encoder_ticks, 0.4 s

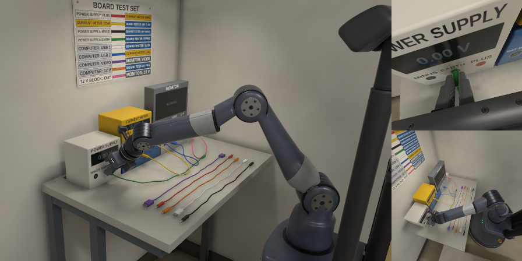R joints -28 46 61 -32 38 48, 700 261 52, 68 -1 -73, -1 -100 0, 9. Torso joints 275. Base. Camera -86 1008 569, 49 -81 -32, -85 -53 6
1726,2570,2746,1681,2481,2596,9,275,0,0,2048

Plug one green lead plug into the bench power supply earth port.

1725,2568,2748,1688,2483,2589,25,275,0,0,2048
